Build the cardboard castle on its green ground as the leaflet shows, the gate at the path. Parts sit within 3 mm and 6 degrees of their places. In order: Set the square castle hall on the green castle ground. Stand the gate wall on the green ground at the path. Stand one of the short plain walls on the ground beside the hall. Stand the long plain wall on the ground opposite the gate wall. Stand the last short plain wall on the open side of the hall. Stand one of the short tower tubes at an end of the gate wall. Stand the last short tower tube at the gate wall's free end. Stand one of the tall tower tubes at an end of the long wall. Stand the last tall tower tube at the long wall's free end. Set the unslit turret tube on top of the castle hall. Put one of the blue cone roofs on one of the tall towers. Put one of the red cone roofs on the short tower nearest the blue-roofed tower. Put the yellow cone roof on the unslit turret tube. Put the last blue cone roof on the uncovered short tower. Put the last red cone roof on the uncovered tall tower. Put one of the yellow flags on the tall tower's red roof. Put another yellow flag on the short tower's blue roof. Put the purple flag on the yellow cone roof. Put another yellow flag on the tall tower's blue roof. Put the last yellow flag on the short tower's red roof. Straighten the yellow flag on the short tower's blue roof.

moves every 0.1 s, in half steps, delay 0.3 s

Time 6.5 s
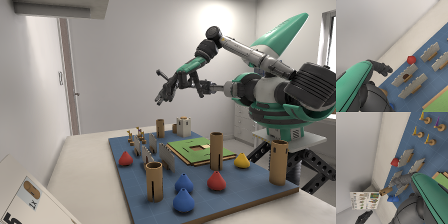C510 R494512485500474403450584478096t515488623i524605624m506606625r490540566l479539560e562520600 L515517431500600501598499522096t515512623i524395624m506394625r490460566l479461559e592507381

R480416545415514409500e513492509
R477432542419512414500
R473452540424512418500
R473476537428514418500e500498500
R475498534432514416500
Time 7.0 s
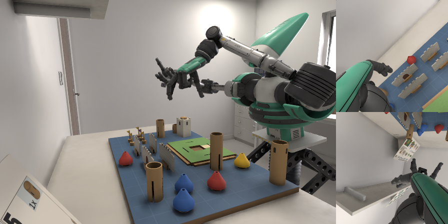C510 R488485496439438451510556417096t515488623i524605624m506606625r490540566l479539560e567518603 L515516431500600501598500522096t515512623i524395624m506394625r490460566l479461559e592507381

R483522527438512415500
R494532523442512416500
R505546516449512416500
R517556510454512417500
R530564502460512419500
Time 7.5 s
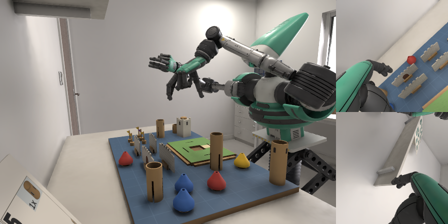C510 R479482507402485489514480403096t515488623i524605624m506606625r490540566l479539560e567516604 L515517431500600501598499522096t515512623i524395624m506394625r490460566l479461559e592507381

R540564499467512422500
R550562496472510426500
R559560493477510429500
R564556497484510434500e503486500
R566554504490512436500
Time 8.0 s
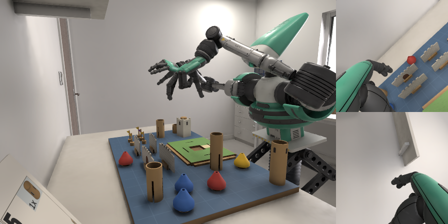C510 R485500509417555492473447420096t515488623i524605624m506606625r490540566l479539560e568514604 L515517431500600501598500522096t515512623i524395624m506394625r490460566l479461559e592507381

R564552517496516440500
R559552528503516445500
R551546535508516454500
R544538534510514463500
R538528530509512470500
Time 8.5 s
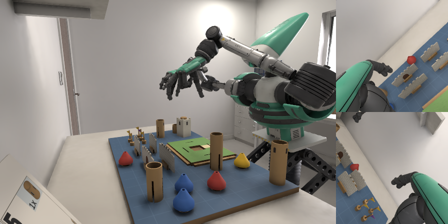C510 R504517510462592488436464432096t515488623i524605624m506606625r490540566l479539560e569513605 L515516431500600501598500522096t515512623i524395624m506394625r490460566l479461559e592507381

R532522523508510476500
R526516519507508480500
R519510514505506486500
R511504508503502492500
hold
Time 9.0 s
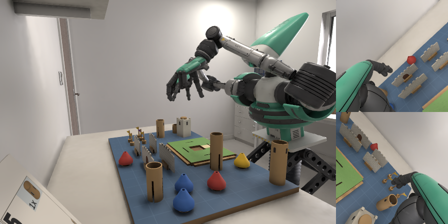C510 R516527518493600498420493440096t515488623i524605624m506606625r490540566l479539560e572513606 L515516431500600501598500522096t515512623i524395624m506394625r490460566l479461559e592507381

hold
hold
R500514500t500505501i500492501m500495500 L487508501500498500500t500495501i500508501m500505500
R500532500t500510501m500489500 L470518501499496502500t500490501i500514501m500511500
R500558500499500502500t500508501i500493501 L448540500499496502500t500489501i500514501m500512500
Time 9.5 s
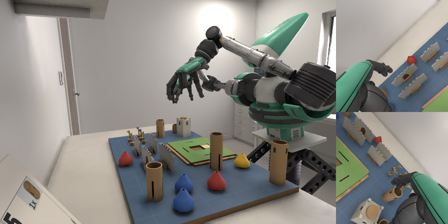C510 R519529521500600500419500442096t515488623i524605624m506606625r490540566l479539560e572513607 L515516431500600501598500522096t515512623i524395624m506394625r490460566l479461559e592507381

R500574500t500506500i500497500m500495500 L433560501499494504500t500487500i500511500m500512500
R500568500t500504501i500497500l500500499 L424576499498492506500t500488500i500511500m500512500
R501546498t500508501i500495500m500497500r500500498l500501498 L420578499498490506500t500487500i500511500m500512500
R503524500t499500500i500499500m500499500r500500499l500501500 L417580499498490506500t500486500i500511500m500512500
Rt500498500i500501500 L417580499498490506500t500488500i500512500m500512500e468524534
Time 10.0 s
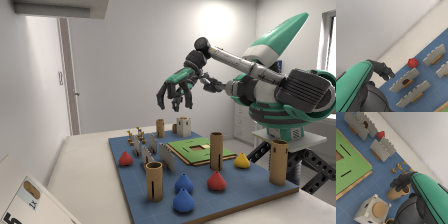C510 R519542521499600500419499442083t515498624i524596626m506596625r490540566l479539560e575516609 L503527431499600500597501526073t515498624i524412626m506408625r490460566l479461559e588510384

Rt500496499r500500501l500500501 L421578500498492506500t500490500i500507500m500512500e469522537
L430570501498492506500t500492500i500506500m500505500e470524538
L450556501499494504500t500498500i500503500m500505500e476522530
L470538501t500497500
R500498500 L487518498i500503500
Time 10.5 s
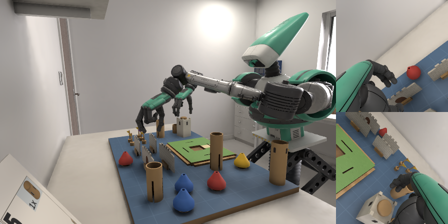C510 R519547520499600500419499442081t515499625i524595626m506595625r490540566l478540560e576517610 L482548430495600498594505534038t515480624i524428626m506427625r490460566l479461559e578517393

Lt500493499i500504499m500504499r500500498l500500498
Lt500499500i500501500m500501500r500501500l501500500
Li500499500r500500501l500500501
R500502500t500504500i500498500m500497500 L500504500t500499500i500502500m500502500r500500501l500500501
R498518499t500506500i500496500m500495500 L500520500499498502500t500496500i500505500m500505500
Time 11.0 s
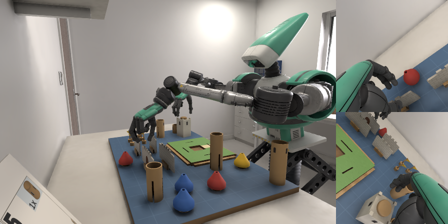C510 R519547520499600500419499442082t515498624i524595626m506595625r490540566l478539560e576518610 L476555430494600497593507536027t515474624i524433625m506432625r490460565l479461559e575520397

R498534499t500506500i500496500 L499534502
R500542500t500506500i500496500m500495500 L500542503t500496500i500505500m500505500
R499540502t500506500i500496500m501495500 L502540501t500496500i500505500m500505500
R500526500t500506500i500496500m501495500 L501524498i500505500m500505500
Rt500505500i500496500m500495500 L500508500t500496500i500505500m500505500
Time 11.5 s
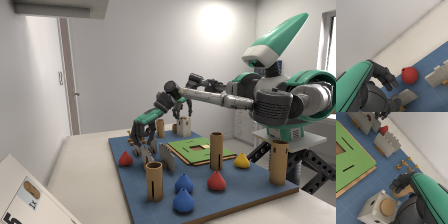C510 R519552520499600500419499442072t515504624i524591626m506590625r490540566l478539560e576519610 L476560430493600497593508536020t515471624i524437625m506436625r490460566l479461559e575522397

Rt500505500i500496500m500495500 Lt500496500i500506500m500505500
R502498501t500505500i500496500m500495500 Lt500496500i500506500m500505500
Rt500504500i500495500m500495500 Lt499496500i500506500m500505500
Rt500499500i500495500m500498500 Lt499496500m500505500
Ri500495500m500500499 Lt500498500i500502499
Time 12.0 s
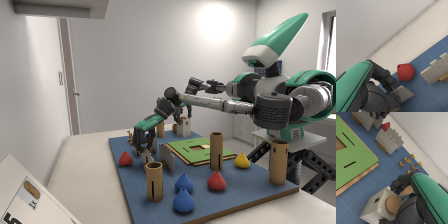C510 R519556520499600500419499442057t515512624i524585626m506583625r490540566l478539560e577520610 L476565430493600497593508536007t516466624i524444626m506444625r490460566l479461559e575525397

Ri500495500m500501500 Lt501496499i499503499m500501499
Rt500504500i500499500m500498500 Lt501492497i498505498m500502498r500500497l500500498
Rt500510500i500499500m500496500r500501498l501500498 Lt501489496i498506498m500504497l501500497
R501496498t501514499i499497499m500494499r500500497 Lr500500497
R501484496i499495499l501500497 Lt501489496i498508497m500505497r500500497l501499497
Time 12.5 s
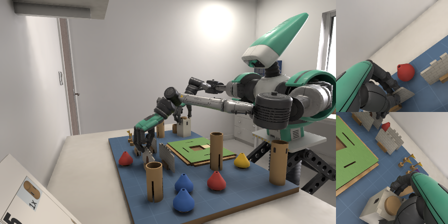C510 R519556520499600500419499442055t515510624i524579626m506581625r490540566l478539560e577520610 L476565430493600497593508536001t515464625i524448626m506447626r490460566l479461559e575525397

R502470487t501512499i499493500m500493499r500500497e487484493 Lt501489497r500500497
R509466457500504500500i500493500r500500497l501500498e462482477 Lm499505498r500500497l500500498
R515468425502510501500r500500497l500500498 Lr500500497l500500498
R518478400500512500500r500500497l500500498
R517484391499512502500 Lr500499497l500499498
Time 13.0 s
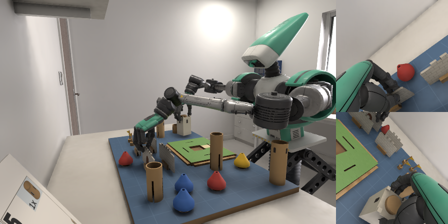C510 R519552518499600500418499442052t515514624i523580626m506580625r490540562l479539557e576518609 L476565430493600497593508536000t515463624i524448626m507448625r490460561l479460555e575525397

R520488391499512502500i499494499r500501497l500501498
R523490390500514500500e423478395
R521490389500514500500e434470386 Lt501489496r499499499l500499499
R520492391499512502500r499501498l500501498
R521500396499512502500
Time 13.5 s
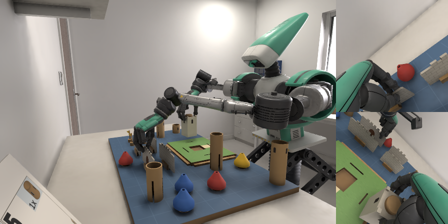C510 R524547491499600499413499452052t515513625i524580626m507580625r490540559l479540554e554515591 L476565430493600497593508536000t515463624i524448626m506448625r490459557l479460552e575525397

R518510410500512500500 Lr500499499l500499499
R511518441r500502499
R504522474499502502500
R503516492
R503508500
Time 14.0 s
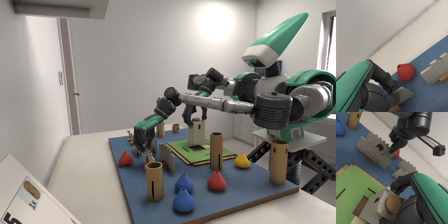C510 R529548464500600500408499462052t515513625i524580625m507580625r490541556l478541551e541510560 L476565430493600497593508536000t515463624i524448626m506448625r490458556l478458551e575525397

hold
R500500500
hold
hold
R500504500503500500500
R498508499504502498500
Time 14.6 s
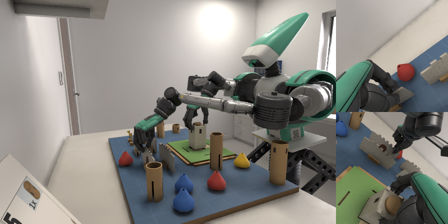C510 R530551462499600499407499462052t515513625i524580625m507580625r490543556l478541551e540511556 L476565430493600497593508536000t515463624i524448626m506448625r490458556l478458551e576525397

R500510497
R501512498
R502514501e500500500
R502514501
hold
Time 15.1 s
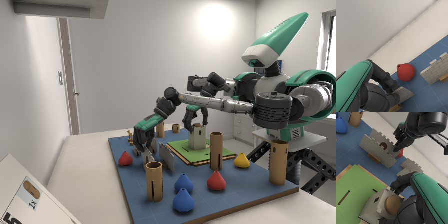C510 R529553461500600501407500463052t515513625i524580625m507580625r490543556l478541551e540512555 L476565430493600497593508536000t515463624i524448626m506448625r490458556l478458551e575525397

R500502500
hold
hold
R500498500t500506500i500497500m500497500
Rt499500500i500500501m500499500
Rt500499500i500501500m500501500
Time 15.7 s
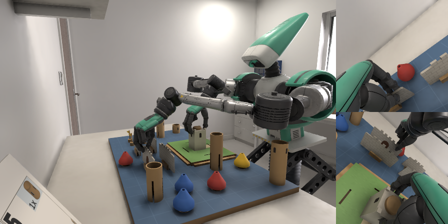C510 R529555462500600501407500463052t515513625i524580625m507580626r490543556l478541551e540512555 L476565430493600497593508536000t515463624i524448626m506448625r490458556l478458551e575525397

R500494500t500499500i500502500m500502500
R500478500t500498500i500503500m500503500
R502460501t500498500i500503500m500503500
R503452500t500493500i500508500m500508500r500499504l500499502
R501456498502500501500t500491500i500509500m500510500l501498505
R500472500r500498507l500499504
hold
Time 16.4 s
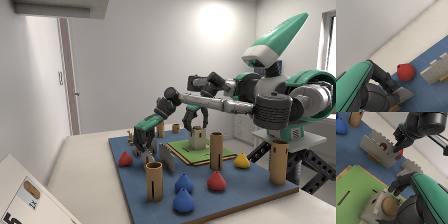C510 R529551462500600501407500463058t515510625i524583626m507583626r490543556l478541551e540510555 L476565430493600497593508536000t515463624i524448626m506448625r490458556l478458551e575525397

Rr500500503l500500502
Rr500500502
R499498502t500502500i500499500m500498500r500499503l501499504
R489488509t500507500i500494500m500492500
R472474522t500511500i500490500m500488500 L500496500
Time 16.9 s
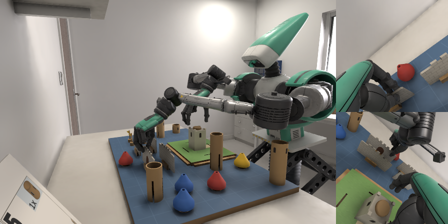C510 R529545462499600502407500463076t515501625i524592626m507593626r490541563l478540556e541508555 L476565430493600497593508536000t515463624i524448626m506448625r490458556l478458551e575525397

R447460543t500510500i500491500m500488500e510488544 L502480501
R425452559498500499500t500510500i500490500m500488500e514492559 L503460502
R412450570t500510500i500489500m500488500e517492559 L508436506
R408448572t500509500i500488500m500494500 L517418515
R407446571499500502500t500509499i500493499m500495499 L538412530i499506498m500504498r500499500e502458497
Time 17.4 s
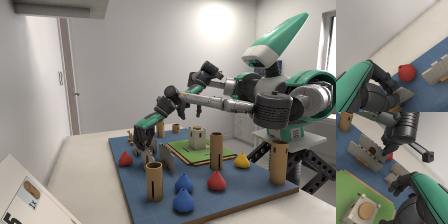C510 R521538468499600501407500463055t515511625i524582626m507580626r490540566l479539560e542506560 L476562430493600497593508536000t515463624i524449626m506448625r490458556l478458551e575524397

R407448571t500501499m500497499 L560416543498500499500
R408448572499500502500t500505499i499495499m499494499r500501498l500500498 L575428554
R408448572t500502500i500499500m500499500r500501500l501500500 L584440561498500499500
R410450570499500502500i500499500m500499500l500500499 L588452566
R417454563t500499500i500502500m500502500r500500501l500500501 L590458567e501470506
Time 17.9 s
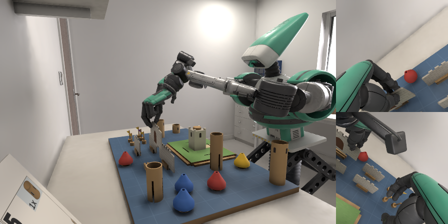C510 R496524487500600500407500463033t515522624i524570625m507569625r490540566l479539560e545505572 L485541438493600496593508536000t515463624i524449626m506447625r490457556l478458551e576515396

R436468548t500500501 L591464568498500496500
R458484531 L594468571497500498500e497464515
R479498515 L596480572e503438520
Re498500499 L596492572e513416519
R503498500 L594512571500500497500e517412527
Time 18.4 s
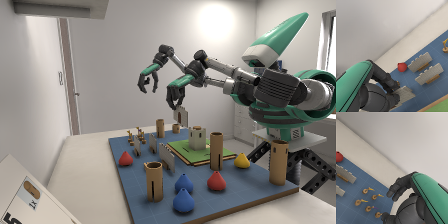C510 R474514504500600500407500463030t515524624i523569625m506569625r490541566l479539560e546503572 L509529456493600495593508536000t515463624i524449626m506447625r490457556l478458551e577509396

R503500500 L588538566e511432533
L573566556500500497500e493474534
L557588541e479508532
Re502494501 L537600527500500497500
L521598515
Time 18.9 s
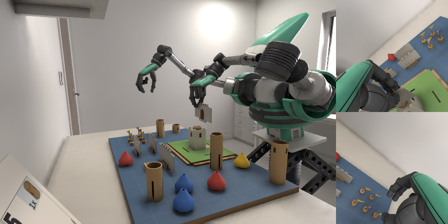C510 R473513505499600500407499463030t515525625i523569625m506569625r490541566l479539560e546503572 L533532474493600494593509536000t515463624i524449626m506447625r490457556l478458551e580490402

L511572508500500500500
L505548504
L502524501
L500510500t502488496m500505497
hold
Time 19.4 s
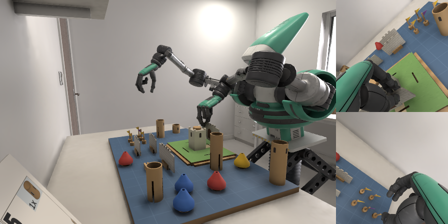C510 R473514505499600500407499463030t515525625i523569625m506569625r490541566l479539560e546502572 L541556480494600493593508536000t515463624i524449626m506447625r490457556l478458551e574495408

L500500500
hold
hold
L500502500500496500500
L500508500503492500500
L500510503503490500500
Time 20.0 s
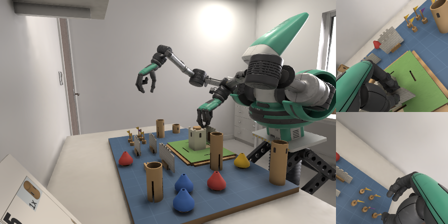C510 R473514505499600500407499463030t515525625i523569625m506569625r490541566l479539560e546502572 L541558480494600493593508536000t515463624i524449626m507447625r490457556l478458551e573497408

L500510503502490501500
L502508501
L500506500500498500500
L500506500
L500508500t503488496
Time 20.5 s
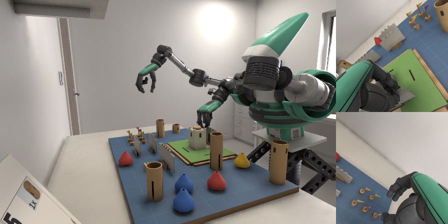C510 R473514505499600500407499463030t515525625i523569625m506569625r490541566l479539560e546502572 L541560480494600495590507542000t515463624i524449626m507447625r490457556l478458551e572498410

hold
hold
hold
hold
hold
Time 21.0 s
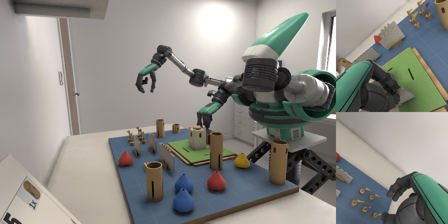C510 R473514505499600500407499463030t515525625i523569625m506569625r490541566l479539560e546502572 L541562480495600494590507543000t516463624i524449626m507447625r490457556l478458551e571499410

L502498501
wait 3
R497506483 L501506498501500498500
R494518464499500502500 L501510498501502498500
R490544439498500503500 L500508497
R485566422498500503500
R483576411498500503500
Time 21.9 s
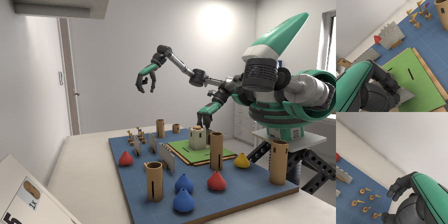C510 R473514504499600500407499463030t515525625i523569625m506569625r490541566l479539560e546502571 L541562480495600495590507543000t516463624i524449626m507447625r490457556l478458551e571500410

R484578407498500506500
R485580405498500506500e484524437
R485580405498500506500e488522432
R482576408498500506500
R484574417496500505500
